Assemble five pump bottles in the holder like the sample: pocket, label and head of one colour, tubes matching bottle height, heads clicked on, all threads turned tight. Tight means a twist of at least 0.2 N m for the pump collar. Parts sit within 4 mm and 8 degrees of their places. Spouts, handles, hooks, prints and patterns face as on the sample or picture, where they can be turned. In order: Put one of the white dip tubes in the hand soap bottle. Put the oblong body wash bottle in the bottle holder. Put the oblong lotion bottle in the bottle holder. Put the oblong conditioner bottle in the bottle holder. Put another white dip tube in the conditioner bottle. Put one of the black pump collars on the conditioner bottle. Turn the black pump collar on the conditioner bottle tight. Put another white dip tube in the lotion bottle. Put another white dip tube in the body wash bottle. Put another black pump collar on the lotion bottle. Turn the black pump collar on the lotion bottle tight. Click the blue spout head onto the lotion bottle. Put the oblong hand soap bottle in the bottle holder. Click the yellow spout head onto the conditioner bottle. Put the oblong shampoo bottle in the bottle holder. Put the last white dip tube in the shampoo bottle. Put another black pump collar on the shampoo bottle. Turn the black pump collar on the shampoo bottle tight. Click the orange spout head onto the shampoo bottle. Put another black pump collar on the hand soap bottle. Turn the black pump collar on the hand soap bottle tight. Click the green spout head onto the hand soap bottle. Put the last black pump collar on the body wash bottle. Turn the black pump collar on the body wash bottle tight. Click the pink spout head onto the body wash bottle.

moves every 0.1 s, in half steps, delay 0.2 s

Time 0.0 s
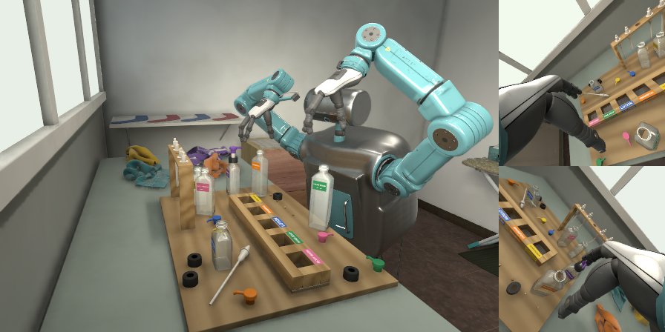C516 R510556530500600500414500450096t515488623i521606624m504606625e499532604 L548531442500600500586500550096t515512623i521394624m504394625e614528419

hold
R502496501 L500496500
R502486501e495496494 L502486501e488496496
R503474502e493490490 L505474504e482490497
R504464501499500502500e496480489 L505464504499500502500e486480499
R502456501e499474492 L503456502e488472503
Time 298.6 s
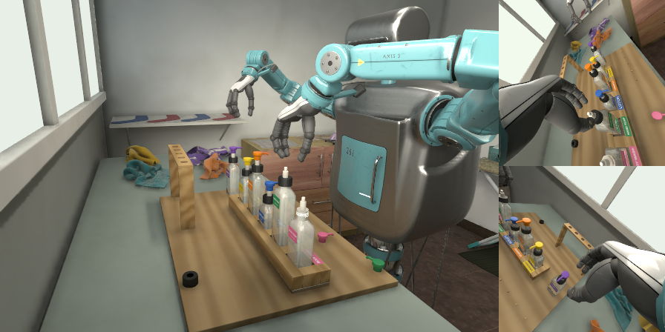C516 R496535536512598484421500439044t515517624i524577625m506576626e550522608 L527545424500600500567500426030t516474624i524429625m506429625e598498359

L555526483498540499500
L556528484498540499500
L556528484500540500500
L555528483500540500500
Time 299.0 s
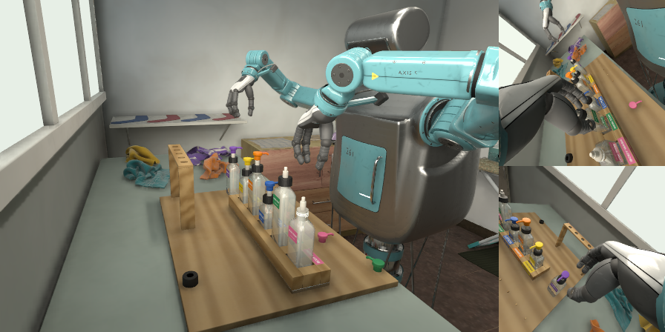C516 R496535536512598484421500439044t515517624i524577625m506576626e550523608 L538548420500600500543500410037t515479624i524427625m506427625e603505355

L555530481501540498500
L557530482501540498500
L557530482498540499500e523514495
L556530484498540499500
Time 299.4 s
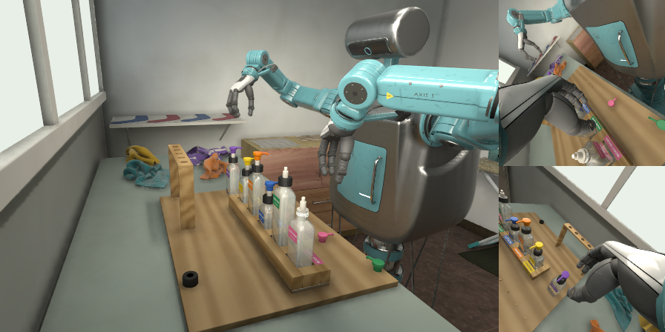C516 R496535536512598484421500439044t515517624i524577625m506576626e550523608 L550554417500600500516500401037t515479624i524427625m506427625e609511352

L555528483500540500500
L554530485501540498500
L550534485499540497500
L545538486498540499500
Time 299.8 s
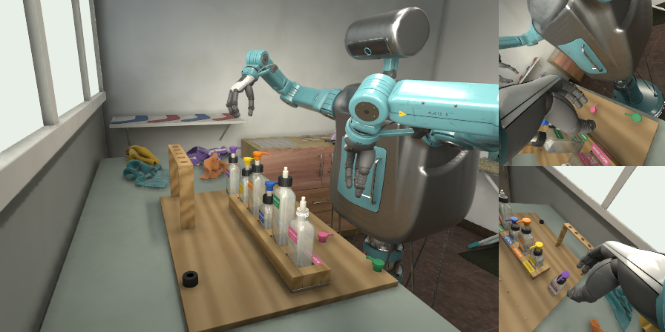C516 R496535536512598484421500439044t515517624i524577625m506576626e549523608 L562561413500600500486500401037t515479624i524427625m506427625e614515351

L536540487500540500500
L533544490500540500500
L526548492500540500500
L522552493498540499500e473504503
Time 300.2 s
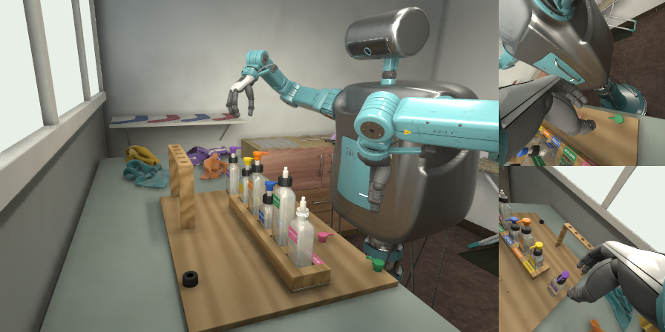C516 R496535536512598484421500439044t515517624i524577625m506576626e549523608 L571568410500600500458500409037t515479624i524427625m506427625e616519350

L517556495498540499500
L511558498500540500500
L505562498500540500500
L501562498500538500500
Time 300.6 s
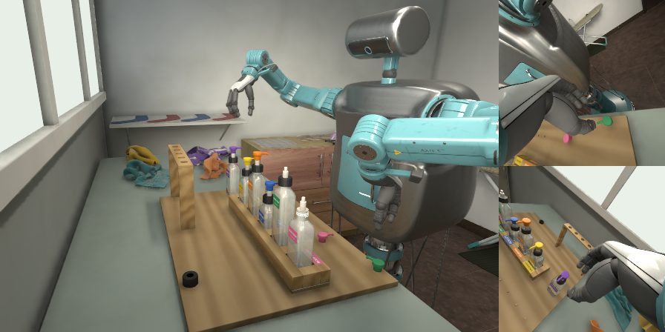C516 R496535536512598484421500439044t515517624i524577625m506576626e550522608 L576579409500600500434500425037t515479624i524427625m506427625e612521350

L500552500500532500500
L500540500500524500500
L500522500500514500500
hold
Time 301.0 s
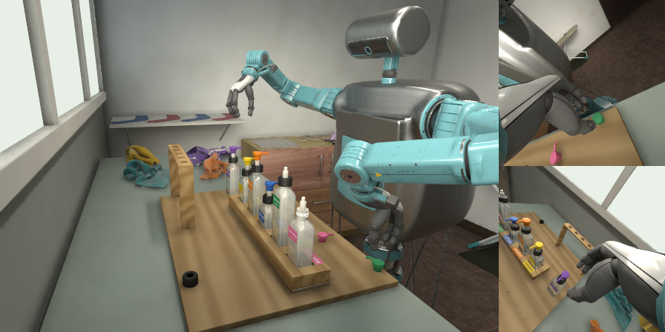C516 R496535536512598484421500439044t515517624i524577625m506576626e550522608 L577592408500600500416501446037t515479624i524427625m506427625e603525352

hold
hold
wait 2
L498498499
hold
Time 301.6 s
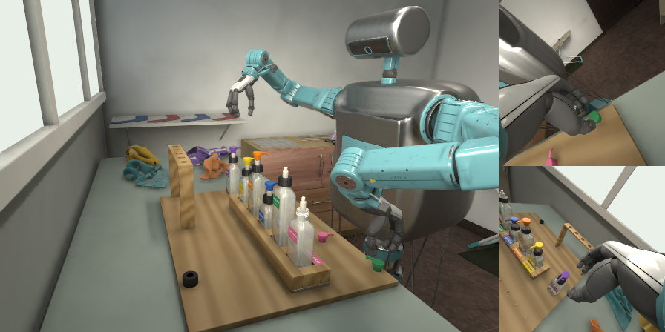C516 R496535536512598484421500439044t515517624i524577625m506576626e550522608 L577594408501600500413501451037t515479624i524427625m506427625e600526352

hold
hold
L499510502e496494499
L501520503
L499532502
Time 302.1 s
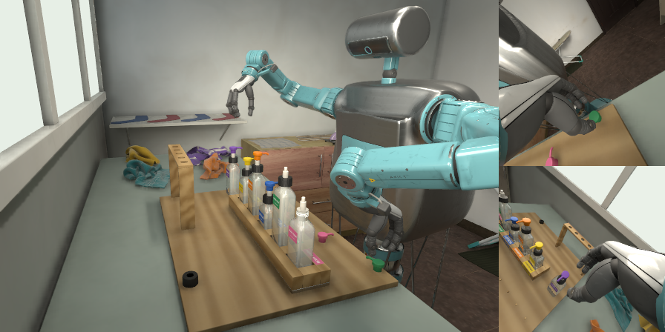C516 R496535536512598484421500439044t515517624i524577625m506576626e550522608 L577594408500600500413501451037t515479624i524427625m506427625e600526352

L499538502
L501534503
L499524502499500502500
hold
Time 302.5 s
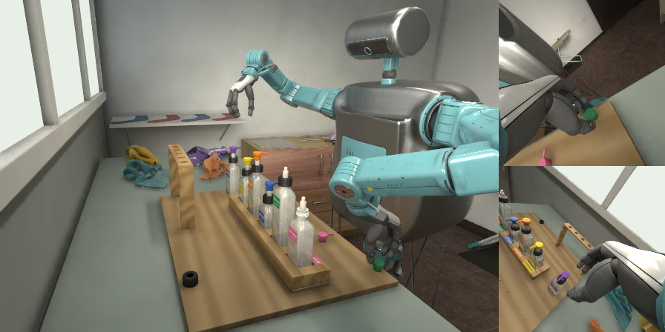C516 R496535536512598484421500439044t515517624i524577625m506576626e550523608 L577600409501600500413501451037t515479624i524427625m506427625e598527353

L500504500
hold
hold
hold
Lt500494500i500504500m500505500
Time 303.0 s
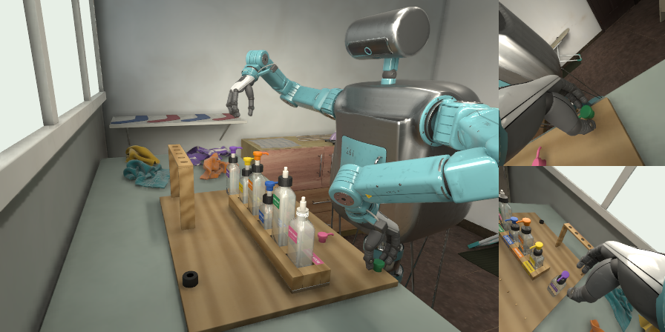C516 R496535536512598484421500439044t515517624i524577625m506576626e550523608 L577603409500600500413500451037t515479624i524427625m506427625e598529353

hold
Li500504500m500505500
Lt500495500i500504500m500505500
Lt500496500i500504500m500505500
Lt500496500i500504500m500505500
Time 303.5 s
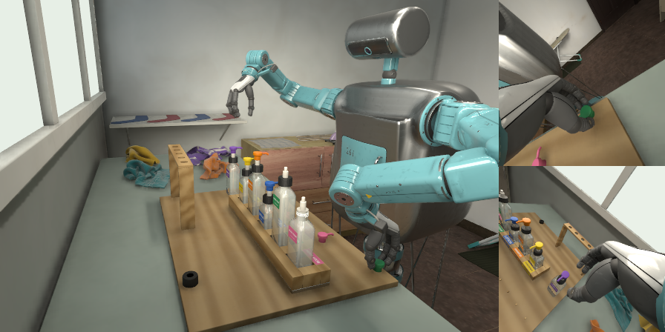C516 R496535536512598484421500439044t515517624i524577625m506576626e550523608 L577603409500600500413500451027t515474624i524431625m506432625e598529353

Lt500498500i500504500m500503500
Lt500501500i500504501m500500499
Lt500498499i500499500m500502499
L500500500t501491497i500502499m500505498
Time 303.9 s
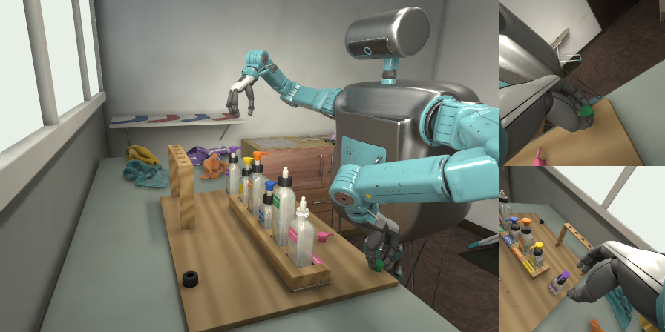C516 R496535536512598484421500439044t515517624i524577625m506576626e550523608 L577603409500600500413500451021t515472625i524435625m506436626e598529353

Lt502484496i499505498m500508498
Lt501486496m500507498
L500492500
L501476498500498500500i499506498
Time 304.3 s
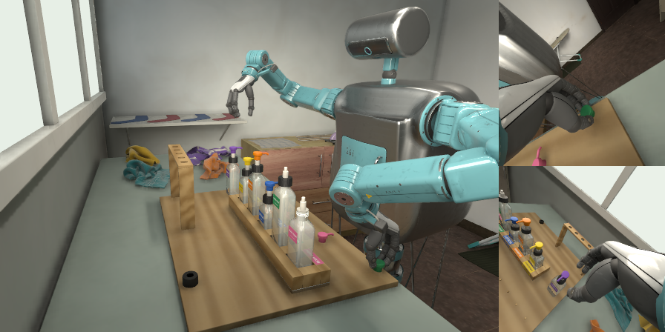C516 R496535536512598484421500439044t515517624i524577625m506576626e550523608 L577603409500600500413500451019t516470624i524435625m506436625e598529353

L496464494500490500500m500507497
L489460488500476500500
L484464484500466500500t500487496m500508497
L483470481500462500500t500486496i499506498
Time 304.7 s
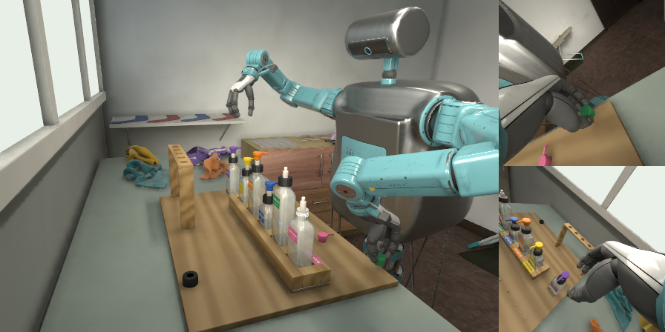C516 R496535536512598484421500439044t515517624i524577625m506576626e550523608 L576598408500600500416500446019t516470624i524435625m507436625e600527352

L481474481501460498500
L481476481500460500500i499507498m499508497
L483476481500460500500t501485496e537492496
L483476481500460500500e535490497
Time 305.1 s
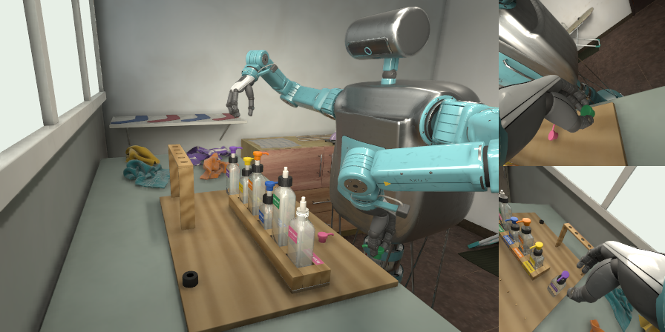C516 R496535536512598484421500439044t515517624i524577625m506576626e550523608 L572592404500600500434500425018t515470624i524435625m507437625e608525351

L483476481500460500500t501484495
L483476481500462500500
L483476481500462500500i499508498m500509497
L483476481500460500500t501484495
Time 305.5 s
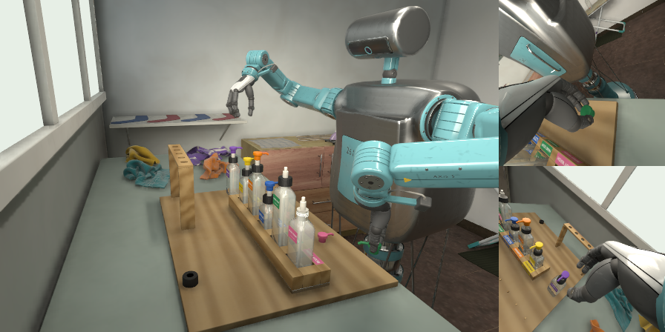C516 R496535536512598484421500439044t515517624i524577625m506576626e550522608 L569587400500600500458500409018t515469624i524435625m506437625e616524350

L483476481500460500500t501483495m500509496
L481476481500460500500
L481476481500462500500
L483476481500462500500
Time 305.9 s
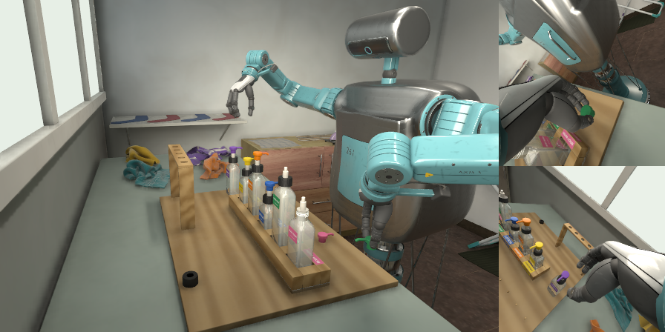C516 R496535536512598484421500439044t515517624i524577625m506576626e550522608 L565581397500600500485500401018t515469624i524436625m506437625e623524350

L483474481499460502500
L483474481499460502500
L484476484500460500500
L483476488500462500500
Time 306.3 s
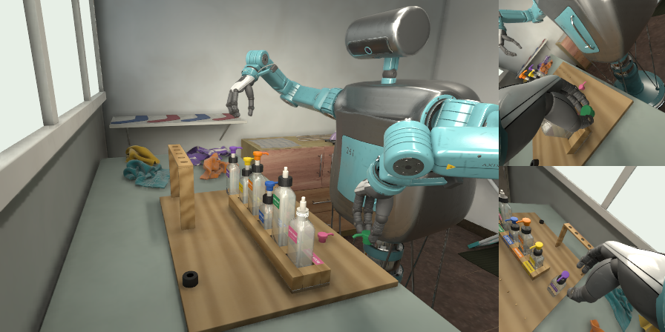C516 R496535536512598484421500439044t515517624i524577625m506576626e550522608 L561576393500600500514500401018t515469624i524436625m506437625e629524350

L482478490500462500500
L482478490500460500500
L482476492500460500500
L482476496500462500500
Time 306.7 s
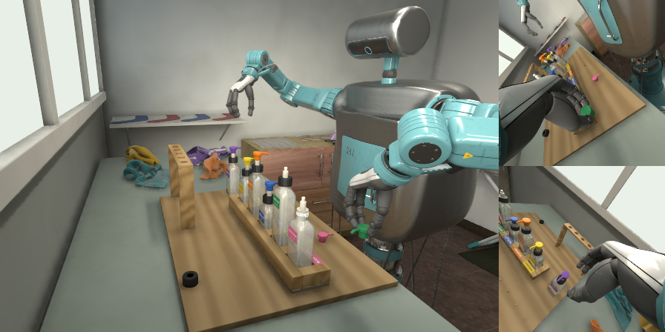C516 R496535536512598484421500439044t515517624i524577625m506576626e550522608 L558571390500600500542500409018t515469624i524436625m506437625e633525351

L482478498500462500500
L484480499500460500500
L483478500499460502500
L483478505500460500500
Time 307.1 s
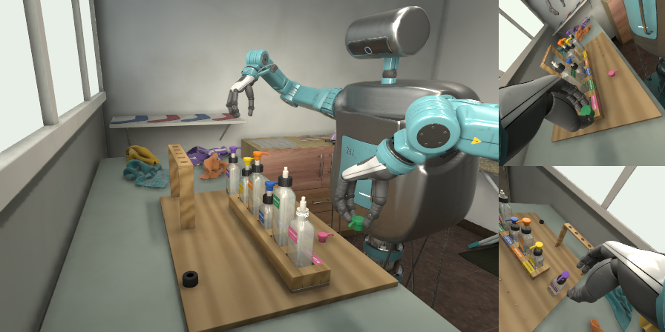C516 R496535536512598484421500439044t515517624i524577625m506576626e550522608 L554566389500600500566500425018t515469624i524436625m506437625e636525351

L483478507500460500500
L482478509500460500500
L487484508500470500500
L494492506
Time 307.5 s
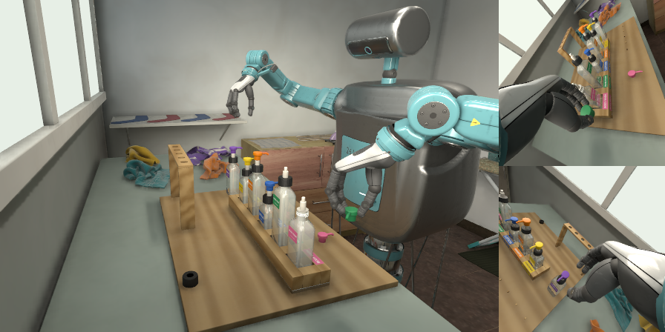C516 R496535536512598484421500439044t515517624i524577625m506576626e550522608 L551562390500600500585500447018t515469624i524436625m506437625e636524352

L499498502500496500500
L500500500
hold
hold
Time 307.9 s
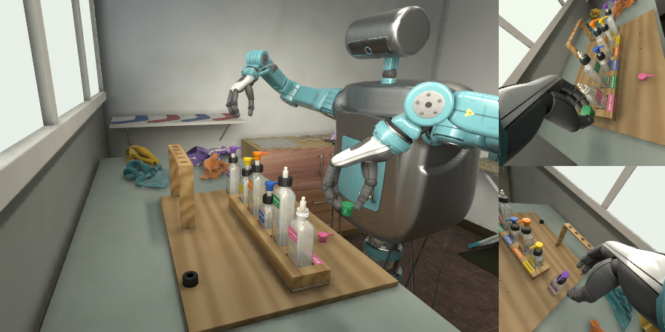C516 R496535536512598484421500439044t515517624i524577625m506576626e550522608 L549560391500600500590500456018t515469624i524436625m506437625e635524351

hold
hold
L500502500
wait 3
L494492506500484500500
L487484512500468500500
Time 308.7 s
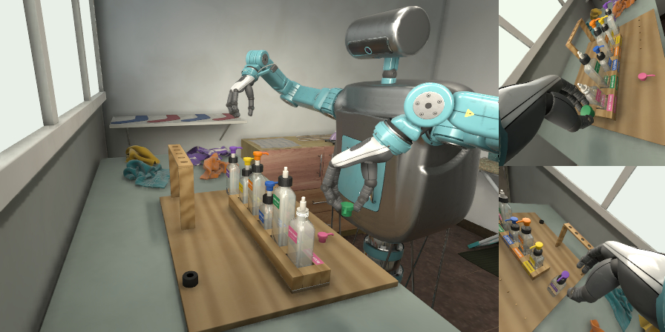C516 R496535536512598484421500439044t515517624i524577625m506576626e550522608 L549560391500600500590500456018t515469624i524436625m506437625e635524351

L481478517500460500500
L481478519500460500500
L482480521500460500500
L481480523499460502500
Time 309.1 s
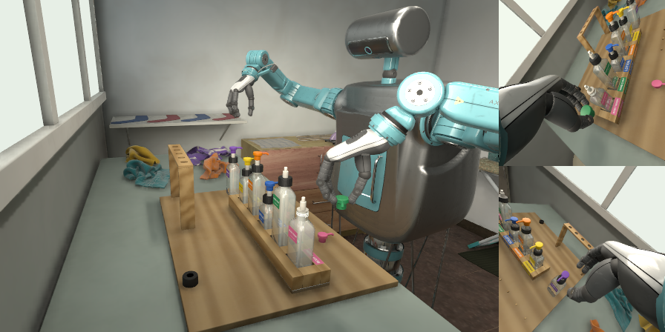C516 R496535536512598484421500439044t515517624i524577625m506576626e550522608 L546557393501600500597499476018t515469624i524436625m506437625e632522351

L481480523499460502500
L483482524500460500500
L483482524502460501500
L481480525502460501500e437458512
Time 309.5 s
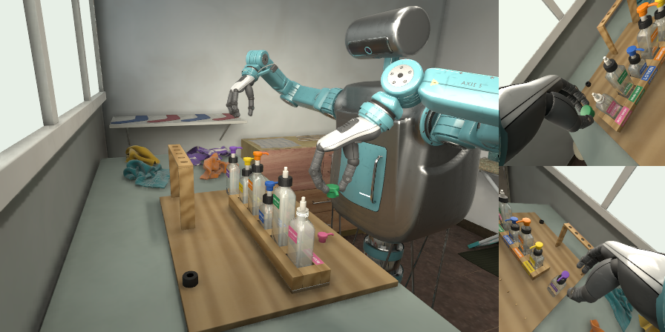C516 R496535536512598484421500439044t515517624i524577625m506576626e550522608 L543553398500600499600500505018t515469624i524436625m506437625e622518350

L481480525500460500500
L483480524500460500500
L483482524500460500500
L481482523500462500500
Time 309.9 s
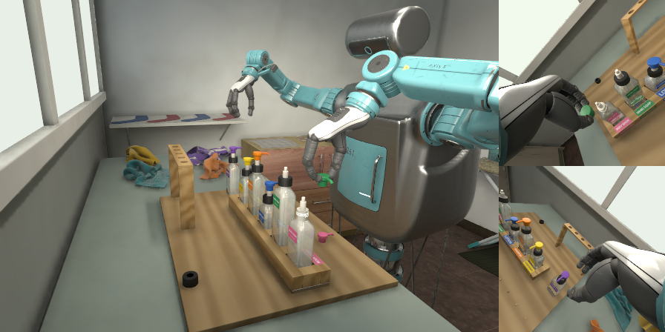C516 R496535536512598484421500439044t515517624i524577625m506576626e550522608 L539549403500600500594500533018t515469624i524436625m506437625e609510353

L481482525500462500500
L481480525500460500500
L483480526500460500500e443458544
L483482524500460500500e457442551
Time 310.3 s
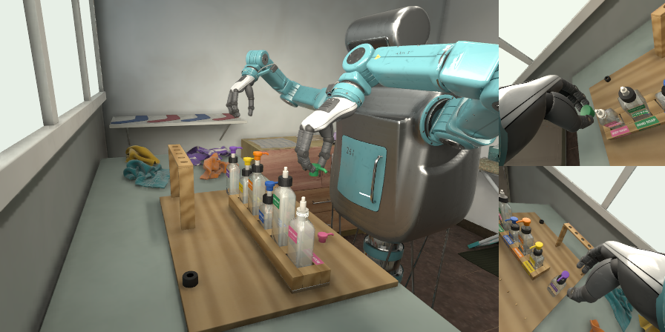C516 R496535536512598484421500439044t515517624i524577625m506576626e550522608 L535545408500600500581500558018t515469624i524436625m506437625e595502359

L483482524500460500500e468432557
L483480524500460500500e475430561
L481482523500462500500e480434565
L481482523500462500500e481440566
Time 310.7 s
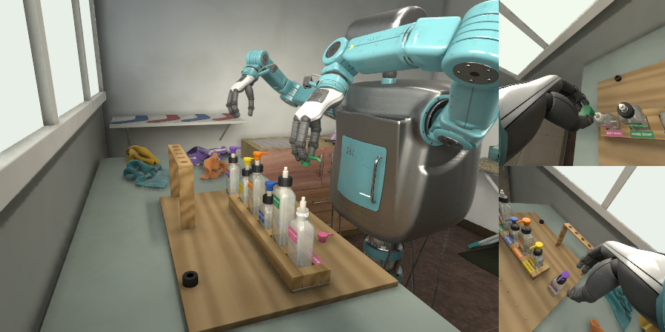C516 R496535536512598484421500439044t515517624i524577625m506576626e550522608 L531541413500600500561500579018t515469624i524436625m506437625e585491369

L484484522500460500500e480452565
L484486522499460502500e481458566
L485490520499462502500e480472559
L485492520500462500500e479476560
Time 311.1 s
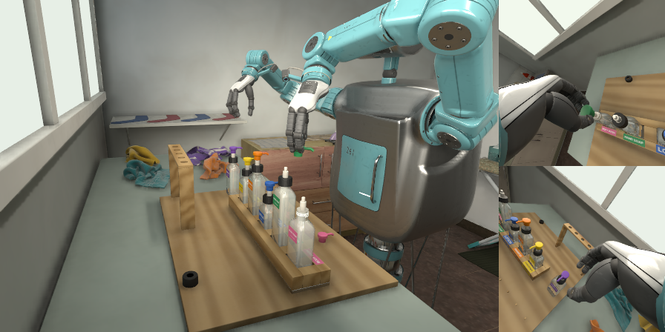C516 R496535536512598484421500439044t515517624i524577625m506576626e550522608 L528538418500600500536500593018t515469624i524436625m506437625e580478383

L487494519500462500500e482478559
L488496517500460500500e480486552
L489500513500460500500t500484495i499509497m500508497e475500540
L490506511500462500500e474508533
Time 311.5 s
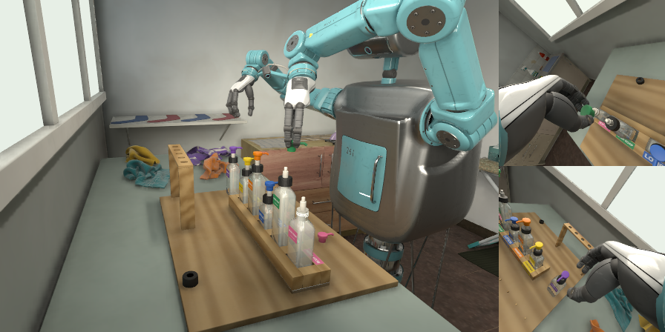C516 R496535536512598484421500439044t515517624i524577625m506576626e550522608 L525536422500600500508500600018t515469624i524436625m506437625e576473395

L492512510500462500500e475510529
L495516509500462500500
L496518505500468500500
L497518501500476500500
